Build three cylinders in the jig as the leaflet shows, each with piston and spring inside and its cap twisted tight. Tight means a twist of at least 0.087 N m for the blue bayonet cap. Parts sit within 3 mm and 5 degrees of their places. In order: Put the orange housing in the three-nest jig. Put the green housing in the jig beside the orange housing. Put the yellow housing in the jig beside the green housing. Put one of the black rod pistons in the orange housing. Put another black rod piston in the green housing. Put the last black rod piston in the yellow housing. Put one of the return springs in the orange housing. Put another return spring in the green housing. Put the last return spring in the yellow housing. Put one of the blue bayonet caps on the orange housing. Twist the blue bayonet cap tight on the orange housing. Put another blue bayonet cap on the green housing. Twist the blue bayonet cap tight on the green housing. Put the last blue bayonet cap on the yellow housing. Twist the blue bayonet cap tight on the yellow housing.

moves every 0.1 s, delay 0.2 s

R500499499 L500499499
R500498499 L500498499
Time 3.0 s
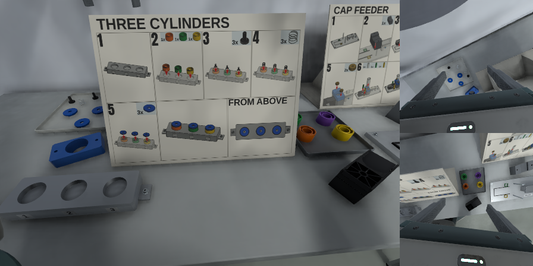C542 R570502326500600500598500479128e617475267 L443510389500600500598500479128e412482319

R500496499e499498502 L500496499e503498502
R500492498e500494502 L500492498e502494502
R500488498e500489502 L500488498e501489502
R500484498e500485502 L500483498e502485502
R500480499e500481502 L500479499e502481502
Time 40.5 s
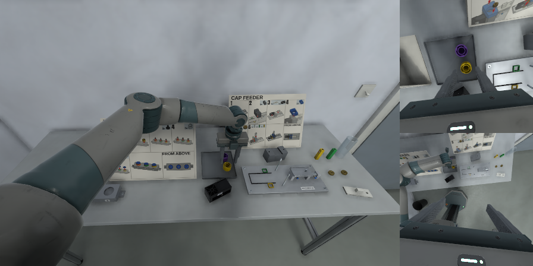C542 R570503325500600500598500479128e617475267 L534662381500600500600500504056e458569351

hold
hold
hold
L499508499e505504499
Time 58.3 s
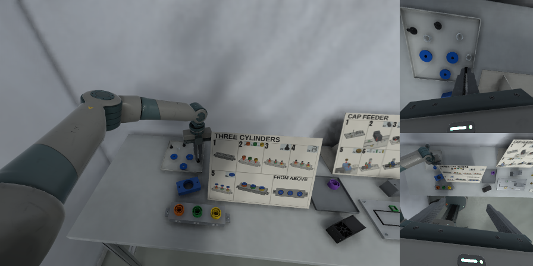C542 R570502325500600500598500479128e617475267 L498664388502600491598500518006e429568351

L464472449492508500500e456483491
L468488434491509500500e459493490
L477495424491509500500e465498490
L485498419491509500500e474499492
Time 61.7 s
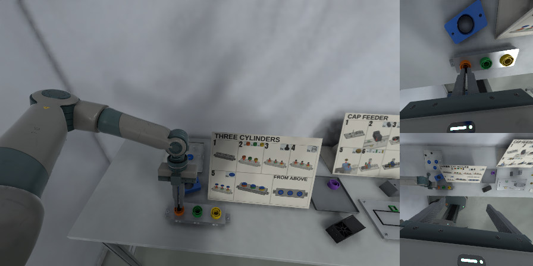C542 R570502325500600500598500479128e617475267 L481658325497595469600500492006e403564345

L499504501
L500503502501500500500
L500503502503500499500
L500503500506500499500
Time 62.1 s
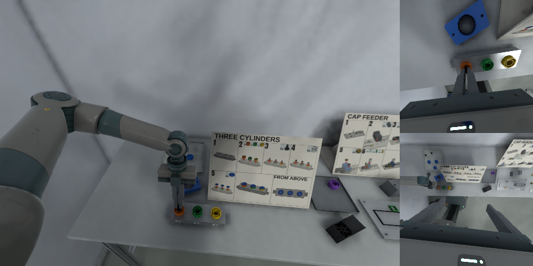C542 R570502325500600500598500479128e617475267 L480660325497595469600500492006e403565345

L500503498509500499500
L500503496511500499500
L500504496511500499500
L500504496511500499500
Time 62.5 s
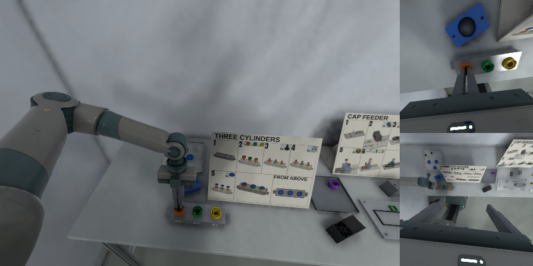C542 R570502325500600500598500479128e617475267 L480661325498597475600500492006e402565344

L500504497510500499500
L500503497508500499500e503500501
L500502498505500500523
L500500499502500500500
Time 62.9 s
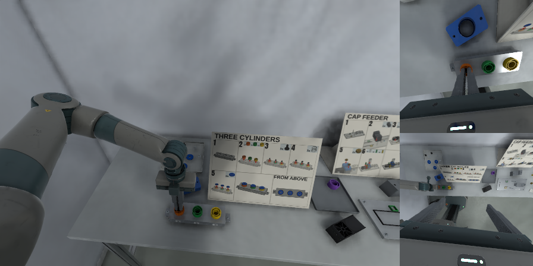C542 R570502325500600500598500479128e617475267 L480663325499599487600500492006e402566344

hold
hold
hold
hold
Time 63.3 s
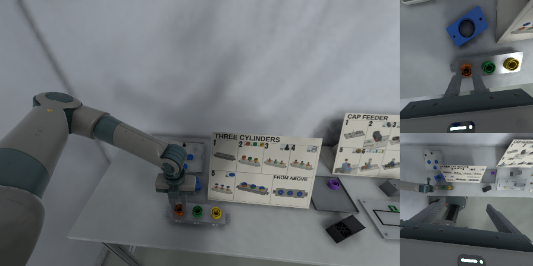C542 R570502325500600500598500479128e617475267 L480663324499600491600500492029e403566345

L500484501
L500469506
L499461528501500500500
L498464551502500500500
L497476571e493479498
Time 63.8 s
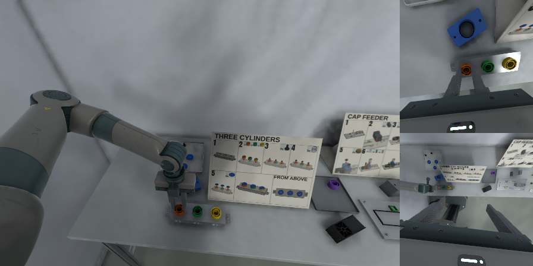C542 R570502325500600500598500479128e617475267 L480659325500600491600500492029e402563344

L497487581502500500500e502486501
L497495586503500500500e507493503
L498498587e512498505
L498499587504500500500e517500507
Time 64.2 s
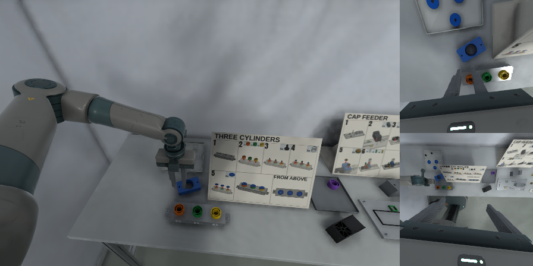C542 R570502326500600500598500479128e617475267 L479650346500600492600500492029e400556344

L497499587e524503509
L497499587504500500500e530506511
Re498503503 L497499587504500500500e535509512
L498502585504500500500e542512512
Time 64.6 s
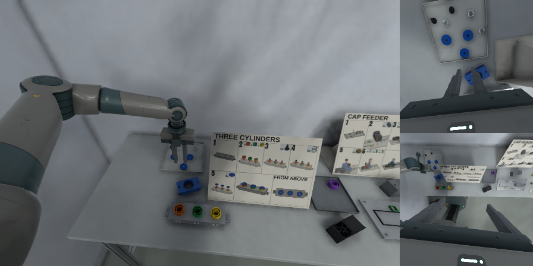C542 R570502325500600500598500479128e617475267 L478650378500600495600500492029e407555347

L497505582504500500500e548517512
L498518570e552525510
L498531555e551532506
L499538535
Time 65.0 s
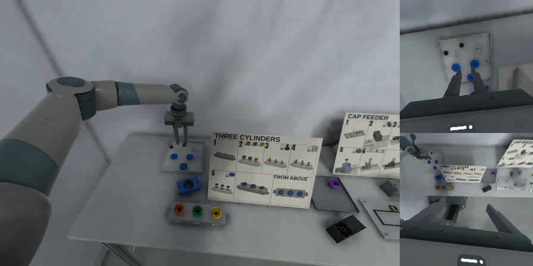C542 R570502325500600500598500479128e617475267 L477650403500600497600500492029e417558350

L500535520
L500523508
L500512502
L500503500502500500500
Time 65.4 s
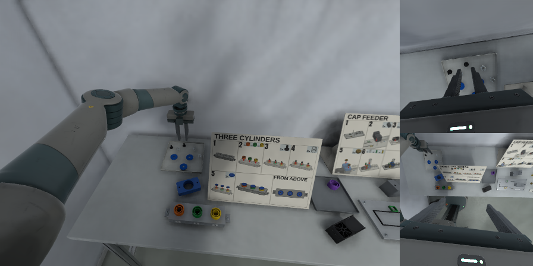C542 R570502325500600500598500479128e617475266 L477662419500600498600499492029e432570351

L500500499
hold
hold
L501505499
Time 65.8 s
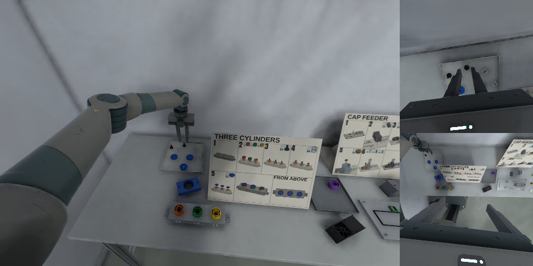C542 R570502325500600500598500479128e617475267 L477664420500600499600500492029e432570351

L501510499
L501513499
L501512499
L500509498
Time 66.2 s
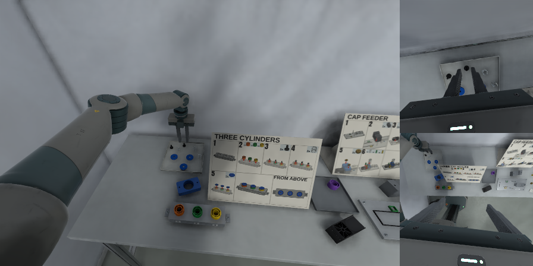C542 R570502325500600500598500479128e617475267 L477666420500600500600500492029e433571351

L500506498500500500484
hold
L499501499
hold
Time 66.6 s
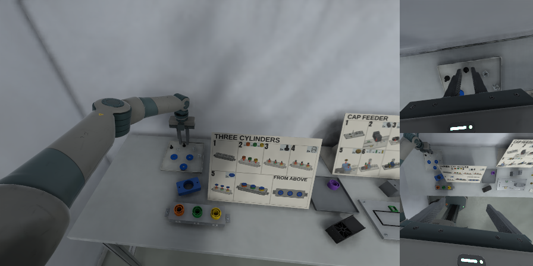C542 R570502325500600500598500479128e617475267 L477670420500600500600500492013e435574351

L500500498
hold
L500499498500500500486
hold
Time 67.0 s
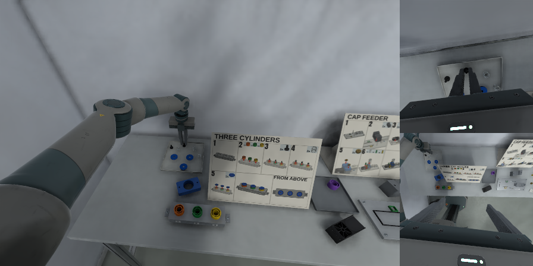C542 R570502325500600500598500479128e617475267 L477670420500600499600500492013e435574351

hold
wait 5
L499498497
hold
hold
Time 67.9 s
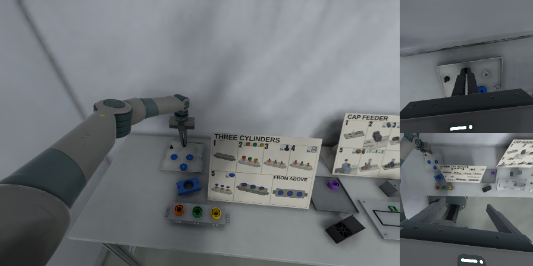C542 R570502325500600500598500479128e617475267 L477670420500600499600500492006e435575351

hold
hold
L500485498
L500469496
L503451484499500500500e481468503
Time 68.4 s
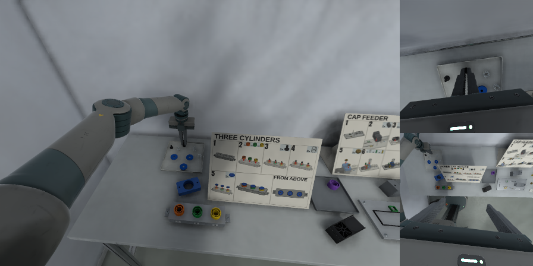C542 R570502325500600500598500479128e617475267 L477670419500600499600500492006e435574351

L506444468497501500500e474462502
L509453448495502501500e470465499
L512468432494502501500e469474496
L513483421493502501500e472484495
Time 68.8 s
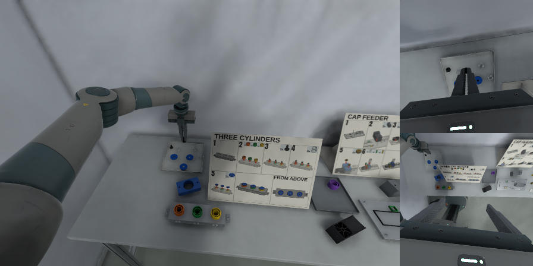C542 R570502325500600500598500479128e617475266 L479655414500600499600500492006e428565351

L513490417493502501500e476490495
L512493416493502500500e479491495
L510493415493502500500
L510494415492502501500
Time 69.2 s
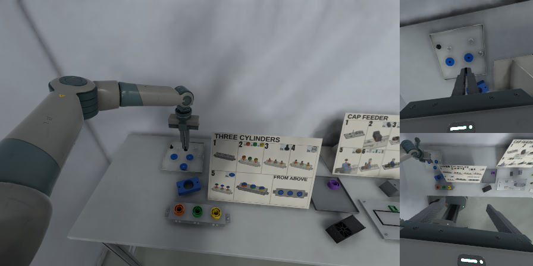C542 R570502325500600500598500479128e617475267 L483649389499600493599501489006e416556350

L512497415492502501500
L515500416493502501500e503501501
L519503417493502501500
L521504418493502501500
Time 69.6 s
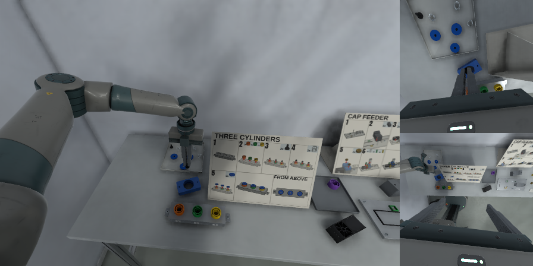C542 R570501325500600500598500479128e617475267 L487647362498599486599500487006e411554348

L522506420493502501500
L521512427495502500500
L518518439
L512523460e520520503
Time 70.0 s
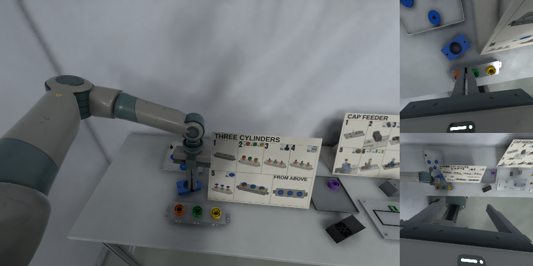C542 R570502325500600500598500479128e617475267 L494649336496598480599501484006e415556349

L506523480e512517501
L502517493e506512500
Le502505500
hold
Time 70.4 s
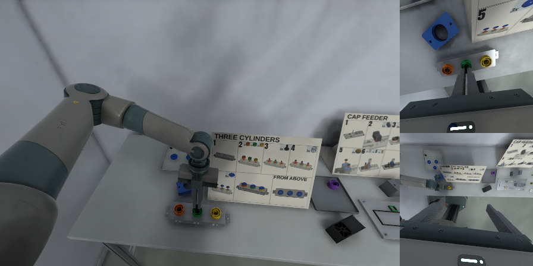C542 R570502325500600500598500479128e617476267 L498657323496597478599500484006e421562351

hold
L500499499
hold
hold
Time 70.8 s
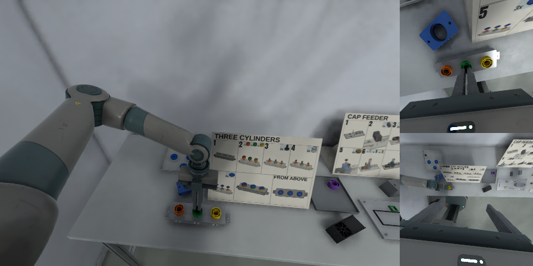C542 R570502325500600500598500479128e617475267 L498658323496597478599500484006e422563351

hold
L500500500
hold
hold
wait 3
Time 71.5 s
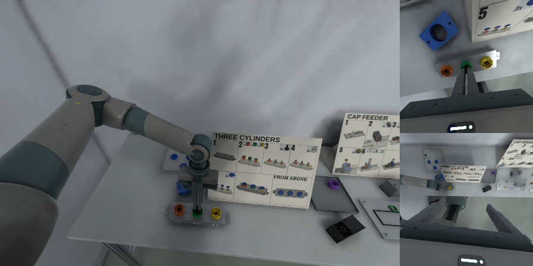C542 R570502325500600500598500479128e617475267 L498658323496597478599500484006e422563351

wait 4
L499501499
L499503500
L499505500
L500505500
L500505501
L500504502
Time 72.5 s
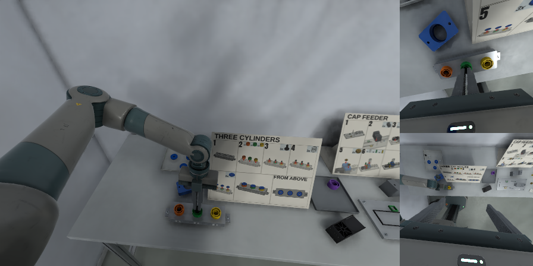C542 R570502325500600500598500479128e617475267 L498659323496597478599500484006e422564351

L500503501503500500500
L500502500505500499500
L500503498508500499500
L499503497510500498500
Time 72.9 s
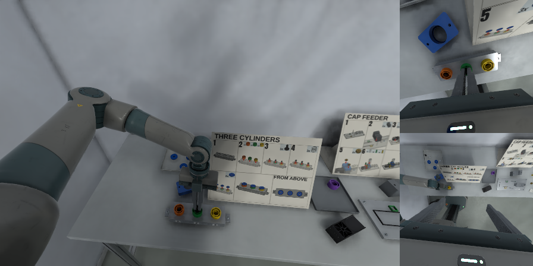C542 R570502325500600500598500479128e617475267 L498661324497598480599500484006e422565351

L499504497511500498500
L499504497511500498500
L499504497510500498500
L500504497509500498500
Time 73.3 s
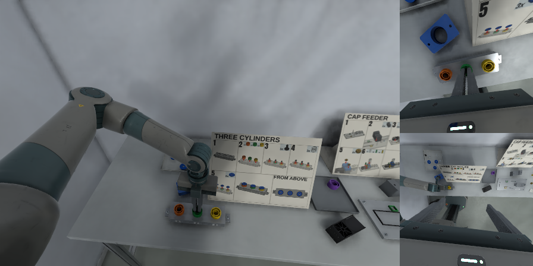C542 R570502325500600500598500479128e617475267 L498662324498600490599500484006e422565351

L500503497
L500501498503500500523
hold
hold
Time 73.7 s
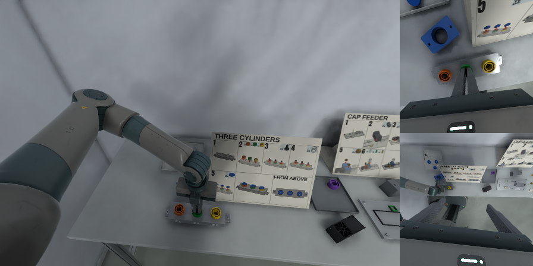C542 R570502325500600500598500479128e617475267 L498664323500600499599500484006e423567351

hold
hold
hold
L498483501
L496468507e489474501
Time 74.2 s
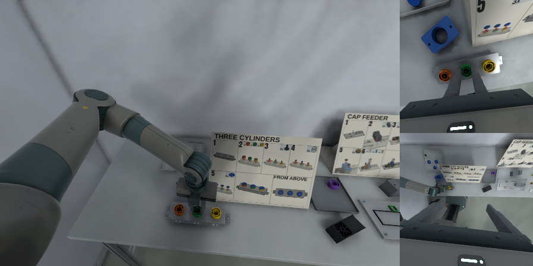C542 R570502325500600500598500479128e617475267 L498664323500600500599500484029e424567351

L487460528500501499500e475463497
L478464551500502500500
L470476570500502500500
L466487579500502500500
